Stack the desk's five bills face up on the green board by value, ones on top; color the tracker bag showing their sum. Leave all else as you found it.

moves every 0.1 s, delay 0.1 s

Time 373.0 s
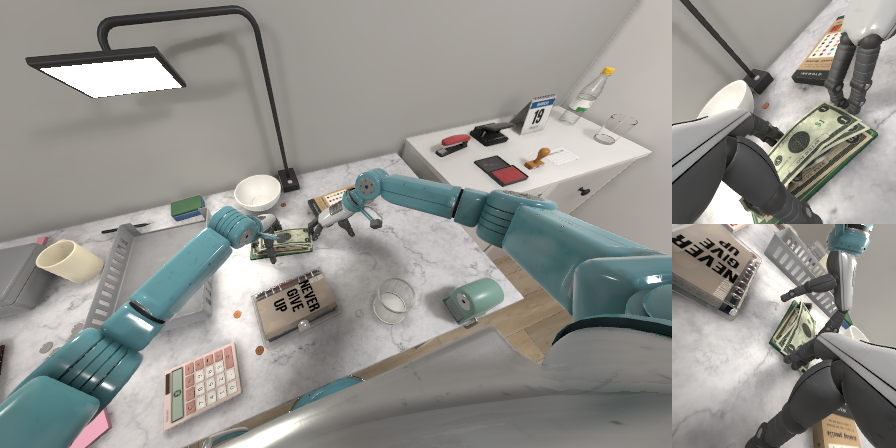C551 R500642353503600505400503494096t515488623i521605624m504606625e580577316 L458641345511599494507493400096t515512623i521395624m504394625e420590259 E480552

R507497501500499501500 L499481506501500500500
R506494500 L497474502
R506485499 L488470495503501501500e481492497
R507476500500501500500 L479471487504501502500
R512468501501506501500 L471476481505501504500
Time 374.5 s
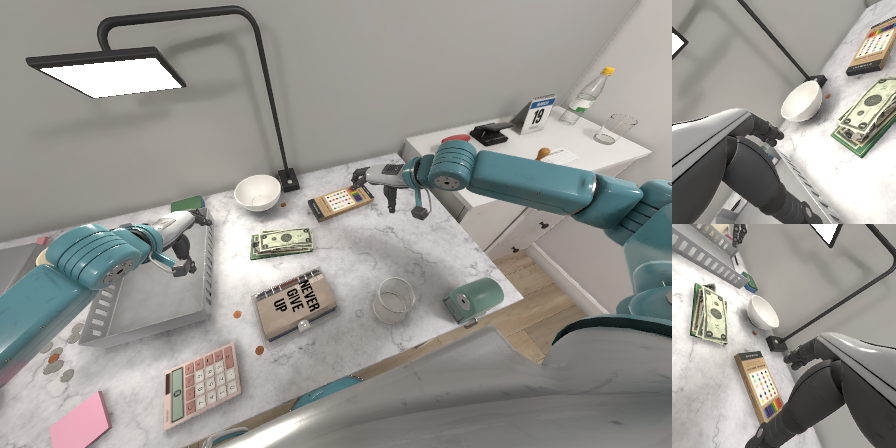C551 R528604358492596526421478557096t515488623i521605624m504606625e616559300 L421611323495598517503517401096t515512623i521395624m504394625e387579229 E480552

R515483502503513504500 L467483478506501505500
R508491502502507502500 L466484478506501505500
L468484478505501504500
L475487482504501503500
L482491488503500502500
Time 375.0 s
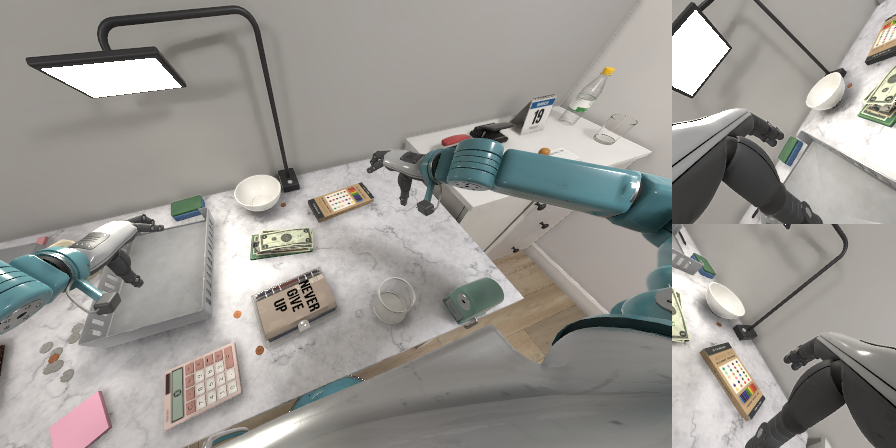C551 R534596360492594532436470571096t515488623i521605624m504606625e621555296 L404602312487595527499527404096t515512623i521395624m504394625e377565209 E480552

L490495494
hold
hold
hold
hold
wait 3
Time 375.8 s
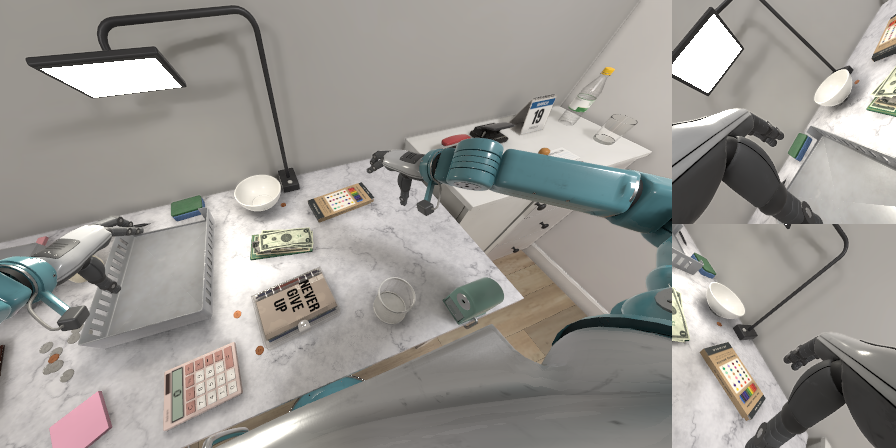C551 R534596360492594532436470571096t515488623i521605624m504606625e621555296 L399599308486594529499530404096t515512623i521395624m504394625e376559204 E480552

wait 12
B497506499
B492517498
B486529497
B480540496
B476548494
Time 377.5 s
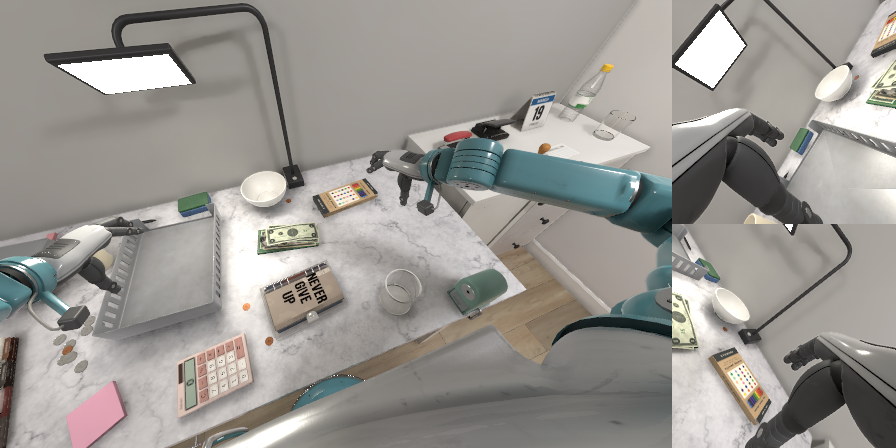C551 R534596359492594532436470571096t515488623i521605624m504606625e622555298 L399599308486595529499529404096t515512623i521395624m504394625e377559205 E480552

B474553494
B474553494
B476549494
B479541495
B484531497
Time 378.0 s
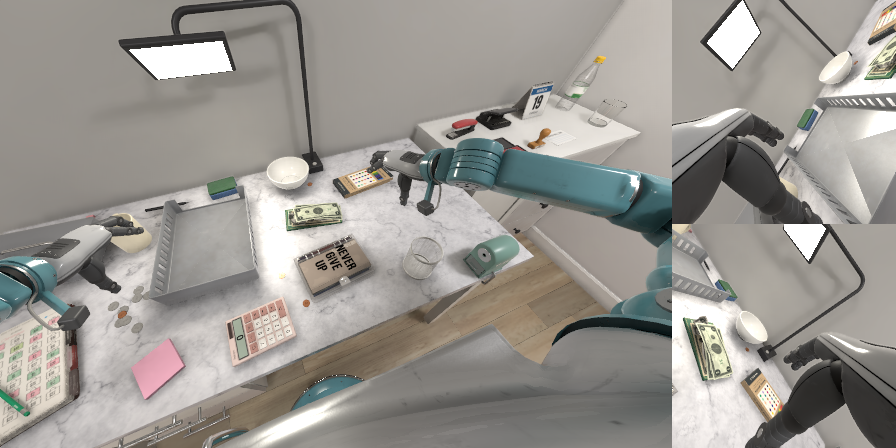C551 R535596360492594532436470571096t515488623i521605624m504606625e621555297 L399599308486594530499530405096t515512623i521395624m504394625e376559204 E480552

B491518498
B497507499
B500503499
B500508499
B498516498
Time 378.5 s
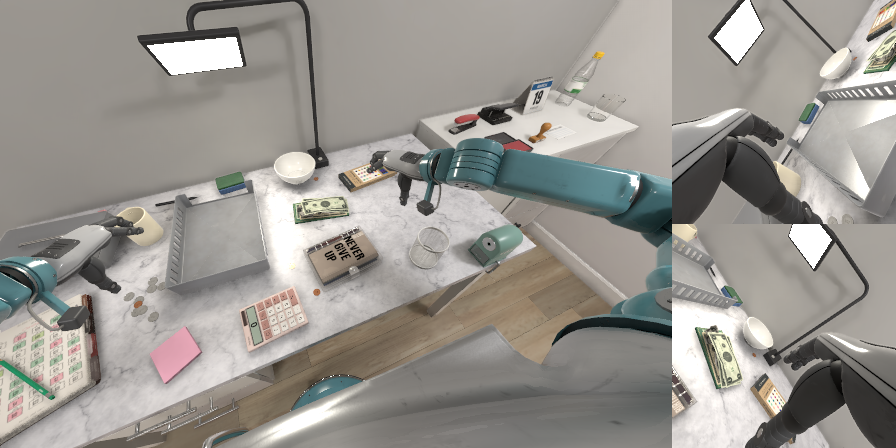C551 R534597359492594532436470571096t515488623i521605624m504606625e620555296 L398599308486594529499529404096t515512623i521395624m504394625e375559203 E480552

B497524497
B496530496
B495535495
B495540494
B495545494
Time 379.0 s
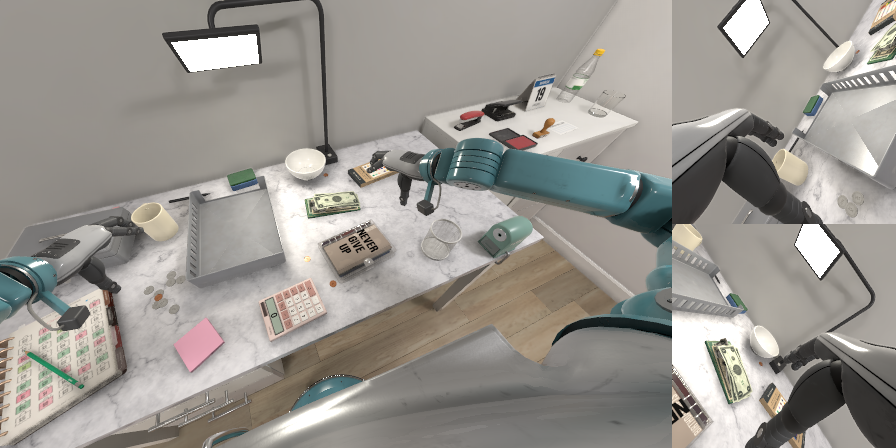C551 R534596359492594532436470571096t515488623i521605624m504606625e622555298 L399599308486594529499530404096t515512623i521395624m504394625e377559204 E480552

B494550493
B493554492
B493558492
B493561492
B492564491
